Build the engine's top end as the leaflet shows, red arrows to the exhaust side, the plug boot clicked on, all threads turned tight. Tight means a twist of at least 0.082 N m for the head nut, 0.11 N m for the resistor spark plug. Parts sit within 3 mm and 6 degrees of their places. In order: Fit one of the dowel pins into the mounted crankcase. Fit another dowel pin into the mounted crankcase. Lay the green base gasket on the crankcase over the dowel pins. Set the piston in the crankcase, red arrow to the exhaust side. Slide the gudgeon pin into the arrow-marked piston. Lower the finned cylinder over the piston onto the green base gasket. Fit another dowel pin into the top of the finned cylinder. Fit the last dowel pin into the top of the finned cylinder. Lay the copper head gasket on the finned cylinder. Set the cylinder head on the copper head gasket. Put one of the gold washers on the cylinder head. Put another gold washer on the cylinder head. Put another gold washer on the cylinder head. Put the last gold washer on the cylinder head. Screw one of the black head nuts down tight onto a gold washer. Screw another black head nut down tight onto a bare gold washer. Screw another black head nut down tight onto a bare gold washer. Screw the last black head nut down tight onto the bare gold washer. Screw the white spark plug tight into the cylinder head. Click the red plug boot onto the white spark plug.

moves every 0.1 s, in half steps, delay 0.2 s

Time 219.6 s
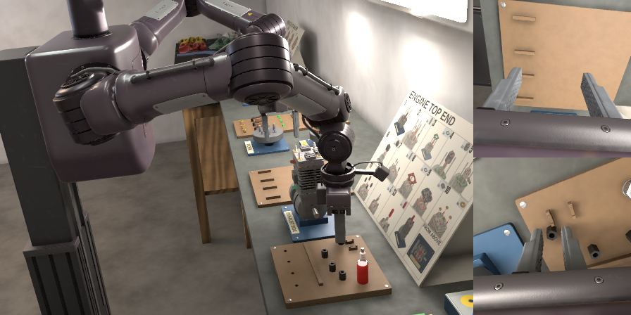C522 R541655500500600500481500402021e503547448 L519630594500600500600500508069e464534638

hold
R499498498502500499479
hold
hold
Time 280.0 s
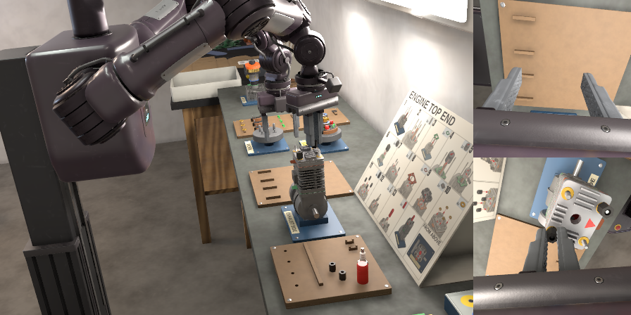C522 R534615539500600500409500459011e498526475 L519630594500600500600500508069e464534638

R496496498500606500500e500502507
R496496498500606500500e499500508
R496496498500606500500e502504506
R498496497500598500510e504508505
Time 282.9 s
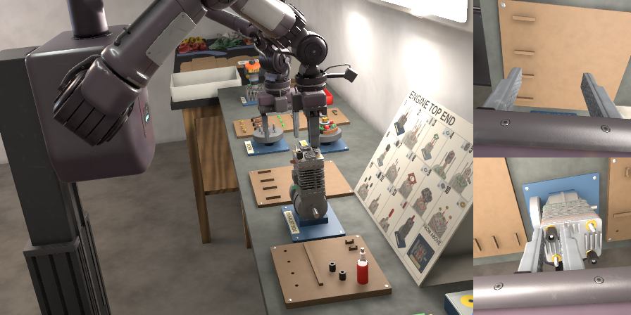C522 R534615538500600500512500401018e488514481 L519630594500600500600500508069e464534637

R498498497500396500500e504506505
R499498498500394500500e504504505
R498498497500394500500e502504506
R498500497500396500500e502506503
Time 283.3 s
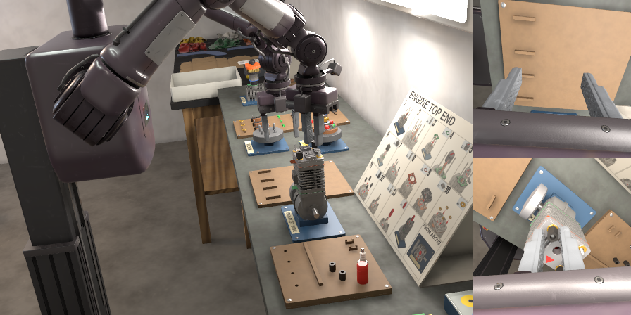C522 R534615539500600500580500440018e488513481 L519630594500600500600500508069e464534638

R498500497500396500500e502504503
R499498498500394500500e504504505
R499498498500394500500e504504505
R498500497500396500500e502504503
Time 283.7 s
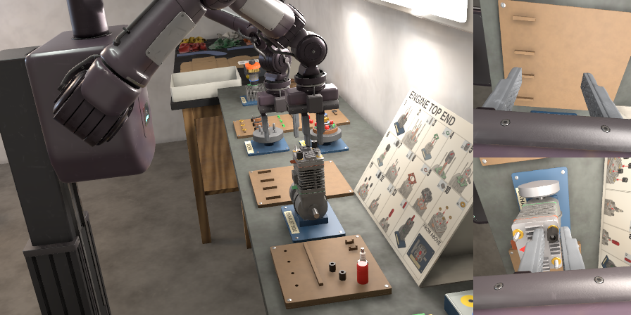C522 R534615539500600500599500516018e488513481 L519630594500600500600500508069e464534638

R498500497500402500500
R498498497500438500500
hold
hold
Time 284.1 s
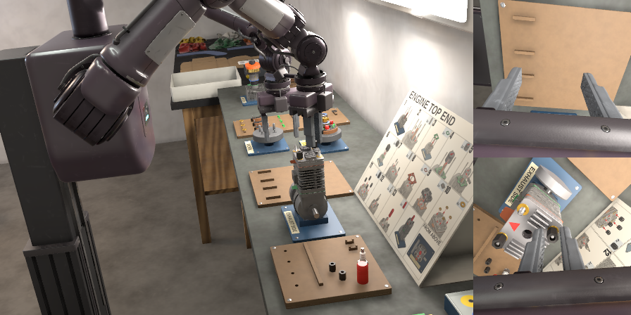C522 R534615539500600500559500581018e488513482 L519630594500600500600500508069e464534638

R496500498501500502482
hold
R499498498
hold
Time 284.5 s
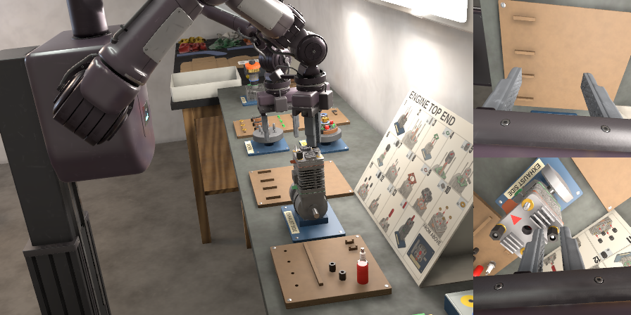C522 R534615539500600500551500586018e487512482 L519630594500600500600500508069e464534638

hold
hold
R498498497500508500500
R498498497499546498500
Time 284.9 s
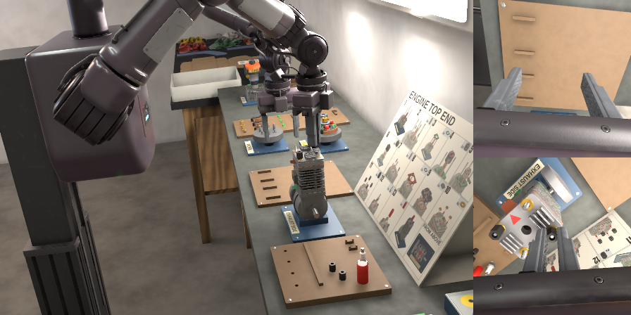C522 R534615539500600500551500586011e487512482 L519630594500600500600500508069e464534638

R498498497499584498500
R498498497500602500500
R498498497502604499500
R496498498502604499500
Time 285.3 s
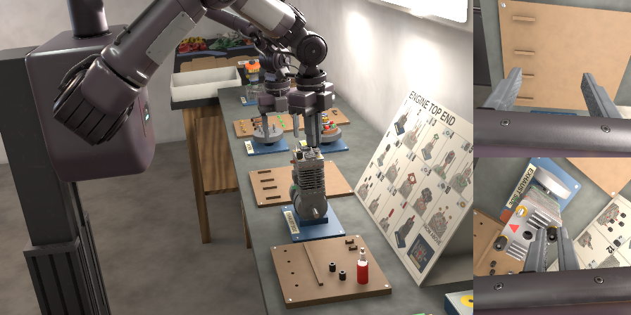C522 R534615539500600499576500565011e489514481 L519630594500600500600500508069e464534638

R496498498500606500500
R496498498500606500500
R496498498502604499500
R496498498502604499500
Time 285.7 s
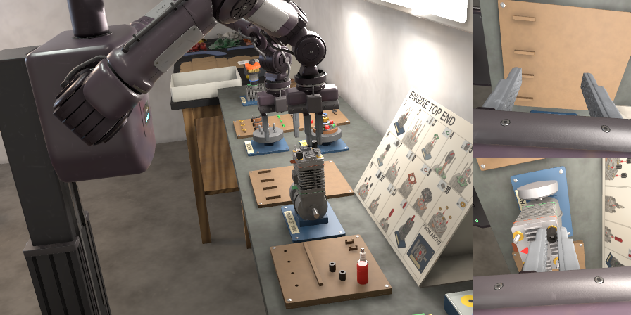C522 R534615539500600500599500490011e494520477 L519630594500600500600500508069e464534638

R496498498500604500500
R498498497500604500500e507514502
R496498498500606500500e502506503
R496498498500606500500e501504504
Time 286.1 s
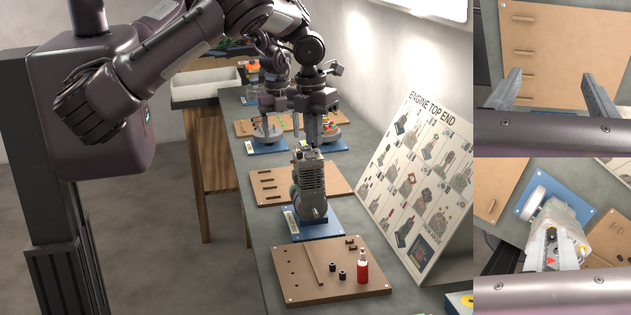C522 R534615539500600500562500421011e498526475 L519630594500600500600500508069e464534638

R496498498500604500500e501504504
R496498498500604500500e501504504
R496498498500606500500e499500506
R496498498500606500500e501504504
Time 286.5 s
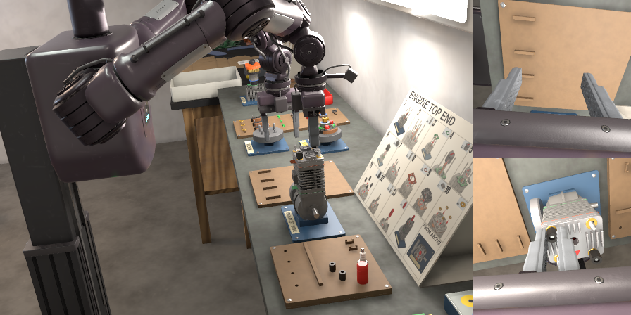C522 R534615539500600500486500401011e498526475 L519630594500600500600500508069e464534638

R496498498500604500500e502506503
R496498498500604500500e499498506
R496498498500606500500e499500506
R496498498500606500500e501504504
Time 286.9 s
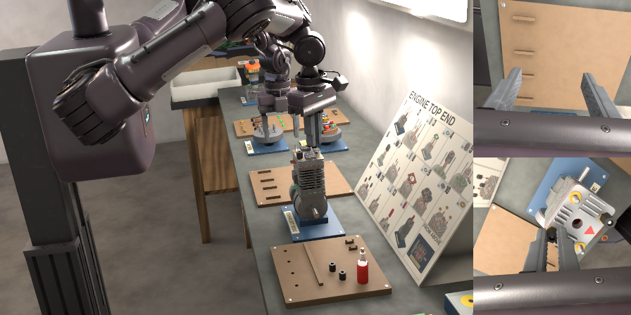C522 R534615539500600500419500442011e498527475 L519630594500600500600500508069e464534638

R496498498500604500500e501502504
R496498498500606500500e501504504
R498498497500606500500e501502504
R498498497500606500500e502504506
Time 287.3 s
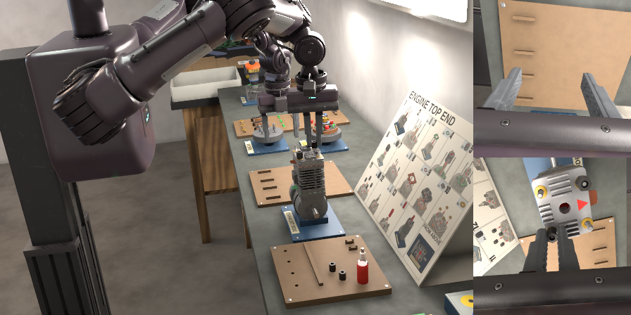C522 R534615539500600500402500518011e498526475 L519630594500600500600500508069e464534638

R498498497499598498510e500502507
R498498497500560500507
R496498498500520500500
hold
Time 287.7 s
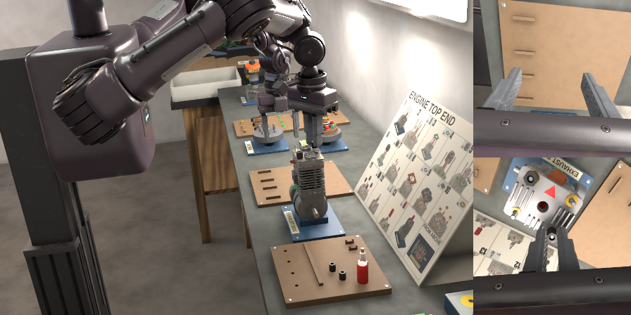C522 R534615539500600500443500582011e498526474 L519630594500600500600500508069e464534638

R498498497
hold
hold
hold
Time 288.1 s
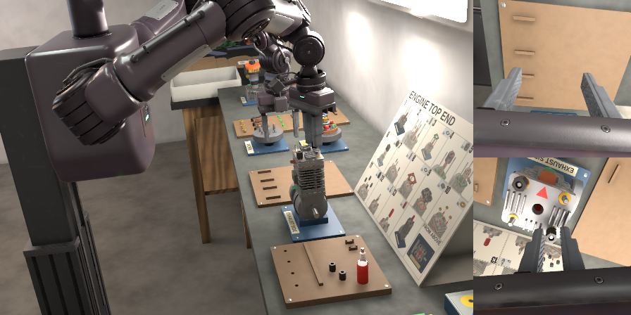C522 R534615539500600500451500587018e498526474 L519630594500600500600500508069e464534638

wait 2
R498498497500456500500
R498498497500412500500e487480512
R496500498500396500500
R496500498500394500500
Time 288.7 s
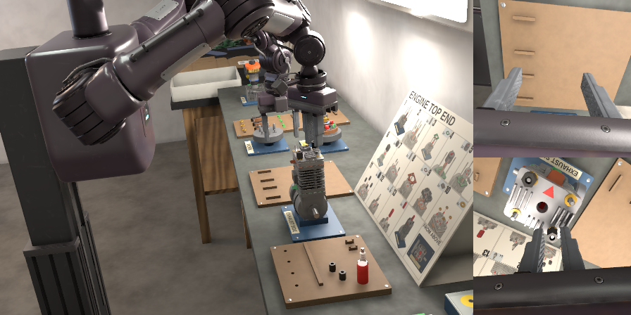C522 R534615539500600500432500573018e498526475 L519630594500600500600500508069e464534638

R498498497500394500500e482476516
R499498498502396499500
R499498498500396500500
R498498497500396500500e479476521
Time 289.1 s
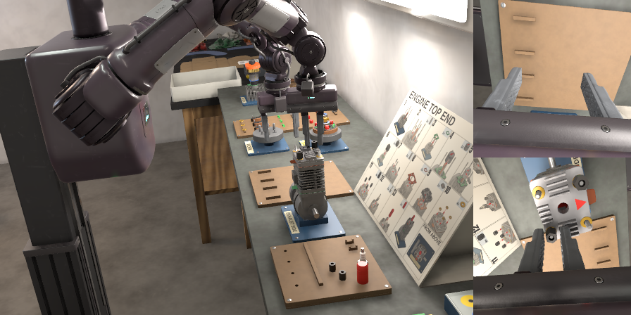C522 R534615539500600500400500502018e494520477 L519630594500600500600500508069e464534638

R499498498502394499500
R498498497500394500500e488490514
R498500497500396500500e497500510
R499500498500396500500e502504503
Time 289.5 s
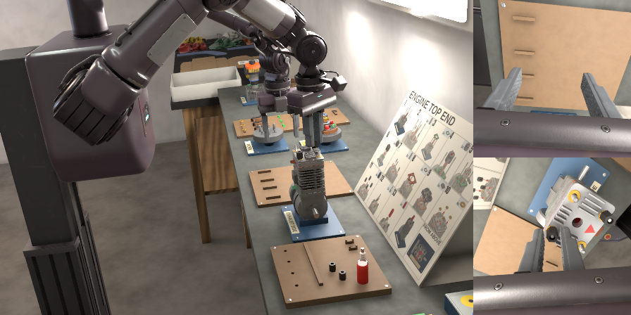C522 R534615539500600500430500429018e489514480 L519630594500600500600500508069e464534638

R498498497500396500500e502504503
R498498497500394500500e501502504
R498498497500394500500e502502503
R498498497500396500500e504506502
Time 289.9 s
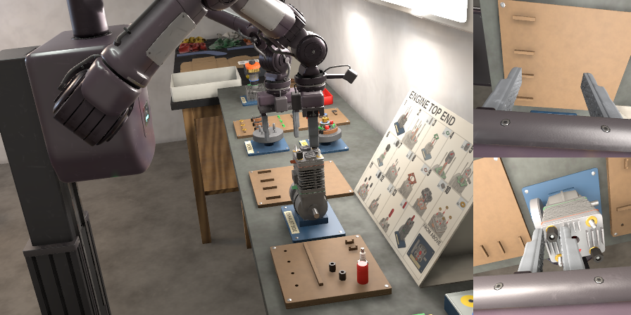C522 R534615539500600500502500400018e489514481 L519630594500600500600500508069e464534637

R499500498500396500500e502506503
R499500498501394502500e499502506
R498498497501394502500e501502504
R498498497502394499500e502504503
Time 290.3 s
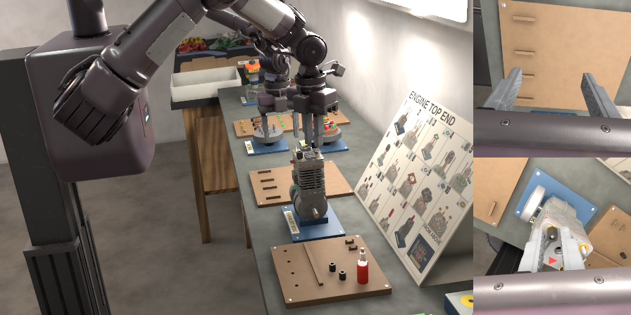C522 R534615539500600500573500432018e489514481 L519630594500600500600500508069e464534638

R496500498502394499500e502504503
R498498497500396500500e502504506
R499498498500396500500e504506505
R499498498500394500500e504504505
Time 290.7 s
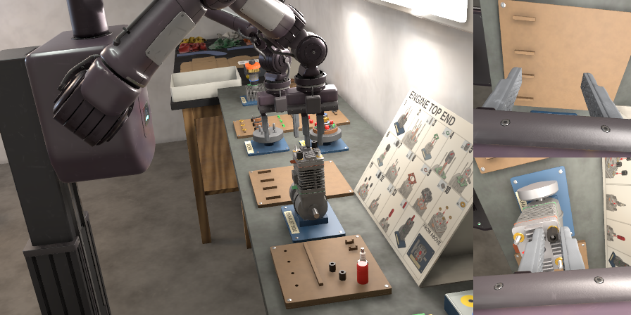C522 R534615538500600500600500506018e488513481 L519630594500600500600500508069e464534638

R498500497500394500500e500502507
R498500497500402500500
R496498498500440500500
R496498498500480500500
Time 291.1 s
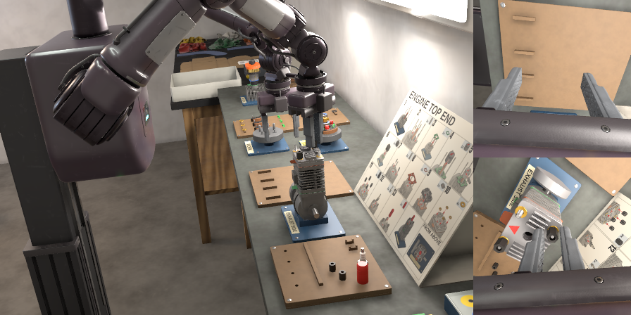C522 R534615539500600500565500576018e488513481 L519630594500600500600500508069e464534638

hold
R498500497500500500482
hold
hold
hold
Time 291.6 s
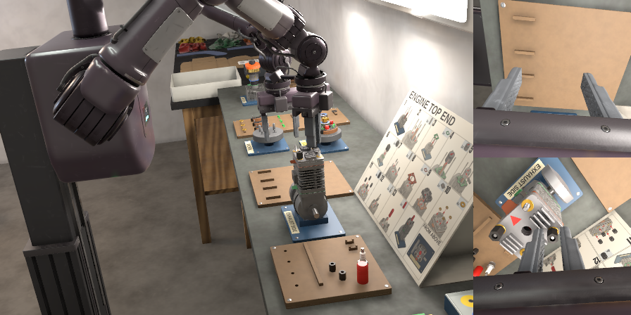C522 R534615539500600500550500586018e487512483 L519630594500600500600500508069e464534638

hold
R498498497
R498498497500508500500
R498498497500546500500
R498498497500586500500
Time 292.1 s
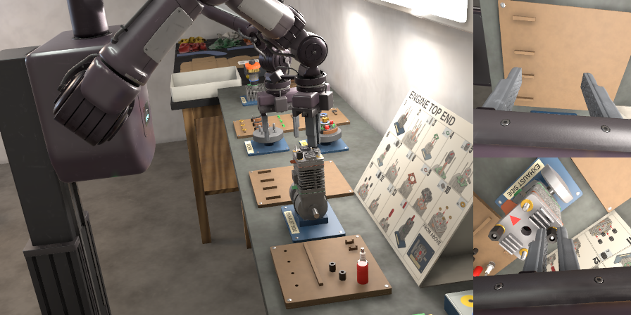C522 R534615539500600500550500586011e487512483 L519630594500600500600500508069e464534638

R498498497500602500500
R498498497500604500500
R498498497502604499500
R498498497502604499500
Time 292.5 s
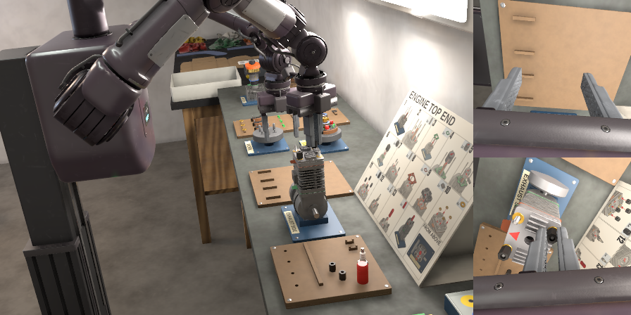C522 R534615539500600500588500548011e490515480 L519630594500600500600500508069e464534638

R498498497500604500500
R498498497500606500500
R498498497500606500500
R495498496500604500500
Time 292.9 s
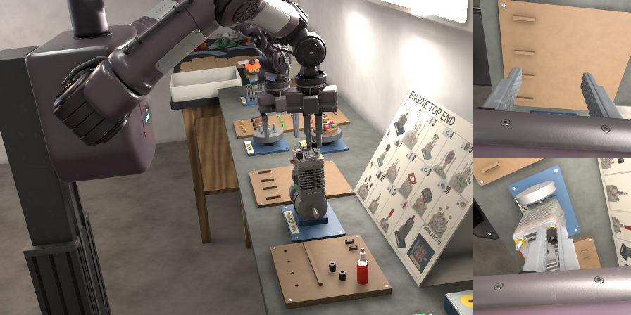C522 R534615539500600500596500471011e495521477 L519630594500600500600500508069e464534638

R495496496500604500500e510516500
R495496496500606500500e504508505
R495496496500606500500e500502507
R496496498500604500500e500502507
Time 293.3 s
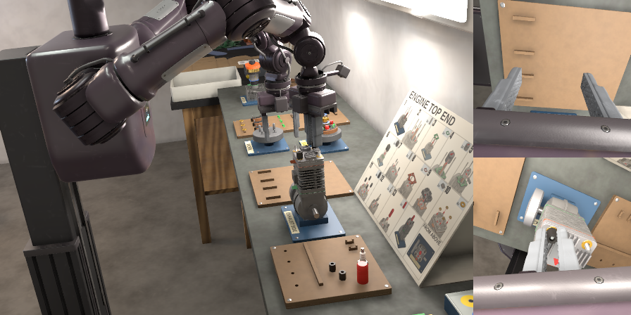C522 R534615539500600500545500411011e498526474 L519630594500600500600500508069e464534638

R496496498500604500500e500502507
R496496498500604500500e500502507
R496496498500604500500e501504504
R496496498500606500500e499502506
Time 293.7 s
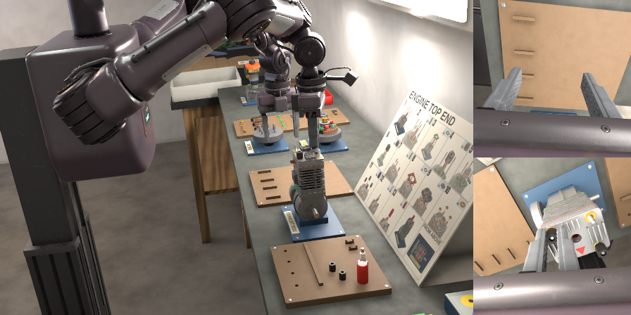C522 R534615539500600500466500406011e498527474 L519630594500600500600500508069e464534638

R496496498500606500500e498498507
R496496498500606500500e499500506
R496496498500604500500e500500507
R496496498500604500500e502504506
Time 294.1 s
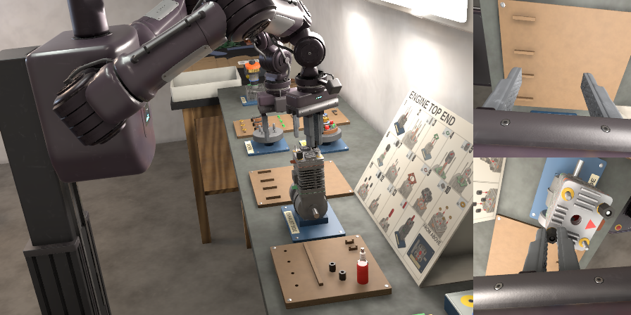C522 R534615539500600500409500459011e498526474 L519630594500600500600500508069e464534638

R496496498500606500500e500504507
R496496498500606500500e500502507
R496496498500606500500e502504506
R498496497500600500500e499500506
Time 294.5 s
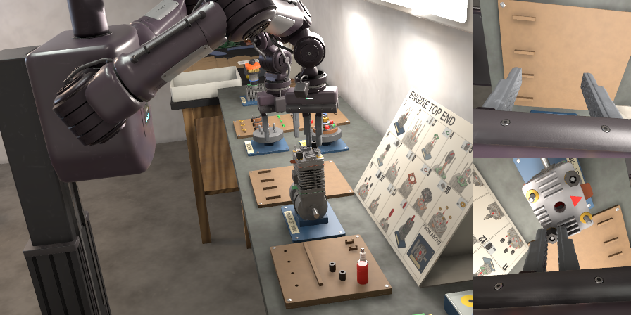C522 R534615539500600500407500537011e498527474 L519630594500600500600500508069e464534638

R498496497500564500500
R498496497500524500500
hold
hold
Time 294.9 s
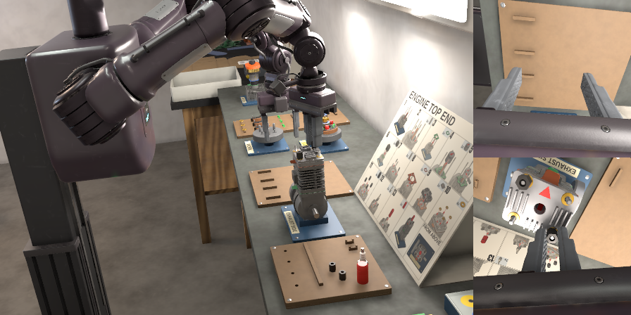C522 R534615539500600500449500586013e498526475 L519630594500600500600500508069e464534638

hold
hold
R498494497
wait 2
R498494497502502499510
R498494497502502499505
hold
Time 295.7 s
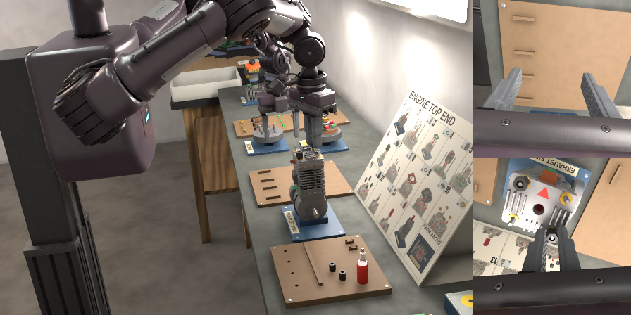C522 R534615539500600500450500587013e498526475 L519630594500600500600500508069e464534638

hold
hold
R496498498
hold
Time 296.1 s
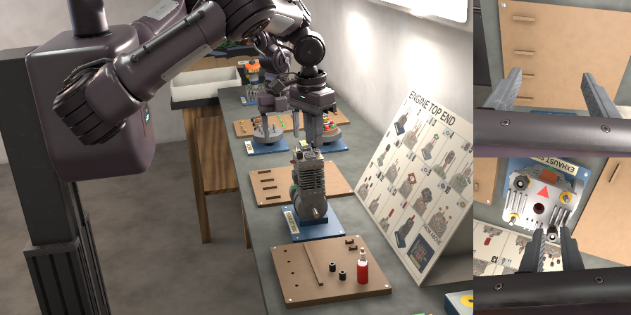C522 R534615539500600500451500587018e498526474 L519630594500600500600500508069e464534638

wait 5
R498500497
hold
hold
R497500500
